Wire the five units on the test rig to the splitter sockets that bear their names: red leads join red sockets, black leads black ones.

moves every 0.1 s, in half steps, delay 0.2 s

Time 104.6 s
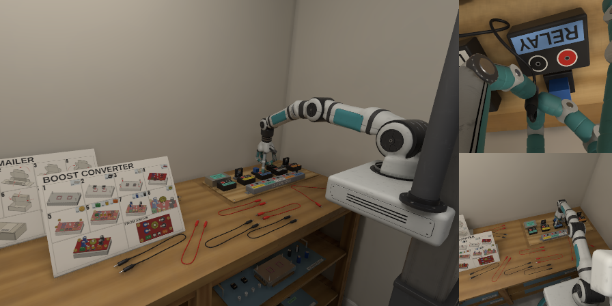C517 R559621607504599514416496553006t500487633i590471645m505507632r493510631l412471645e597527510

R478508475498502496500
R481516478t500512490m494491492r505492494
R488520485t500510493i499501500m495493495r503494496l501500500
R497520493
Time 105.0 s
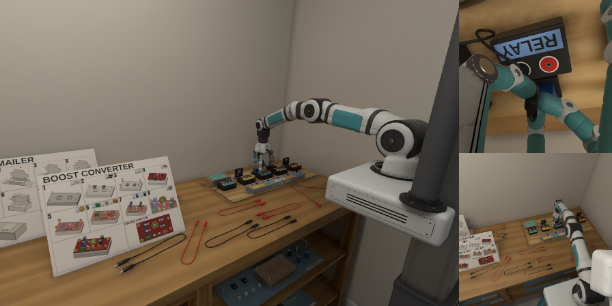C517 R554623603507599512416499554006t500487633i589471645m505507632r494510631l412471645e594528509

R502518497l499500500
R502512497i501500500m495493494l499500500
Rr504494495
R503500499
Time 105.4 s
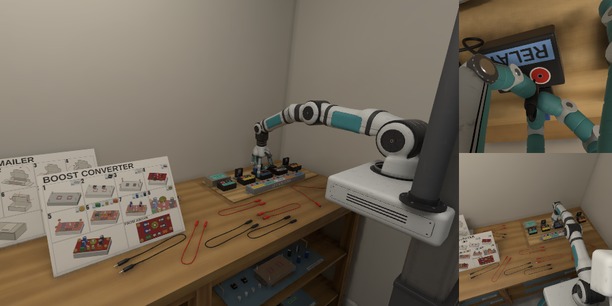C517 R553627602507599512416499554007t500486634i588472645m505507632r493510631l412471645e593530509

hold
hold
hold
hold
